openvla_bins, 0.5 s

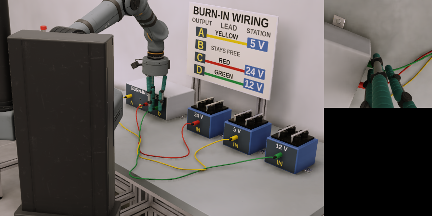R -30 -6 1904, -3 94 34, 32 33 -89, 30. Base. Camera 714, 3 -94 -35

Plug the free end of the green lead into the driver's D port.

97 91 83 128 128 128 121 128 128 128
